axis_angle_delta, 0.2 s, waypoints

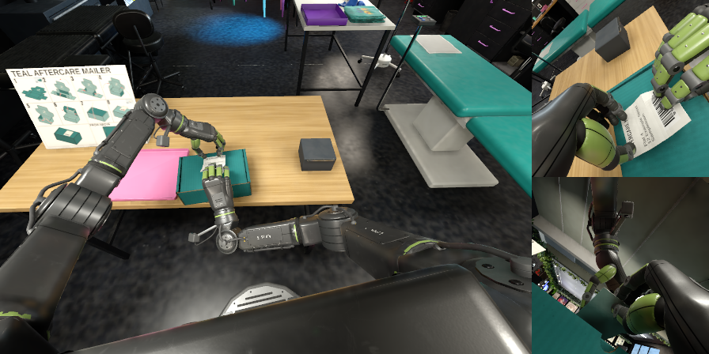R 507 77 927, 98 1 -20, 20 13 97, 0, tips 17 46 121, 22 55 125, 4 54 124, -12 47 120, -28 52 108. L 588 80 916, 1 -4 -100, -7 100 -4, 33, tips 15 -23 124, 21 -71 125, 4 -71 125, -13 -72 122, -27 -74 109. Base. Head -11 54. Camera 96 -13 1431, 57 -11 -81, -20 -98 0

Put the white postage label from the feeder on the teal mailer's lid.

right position: 0.0 0.0 0.0; rotation: 0.80 0.12 0.59 0.1; thumb: -0.3 2.5 -1.4; index: -0.3 -2.6 -1.5; middle: 0.1 -1.2 -0.7; ring: 0.0 -0.2 -0.1; little: 0.0 0.0 0.0
left position: 0.0 0.0 -1.3; gripper: 3.3; thumb: 0.0 0.0 0.0; index: 0.0 0.0 0.0; little: 0.0 0.0 0.0
base: 0.0 0.0 0.0
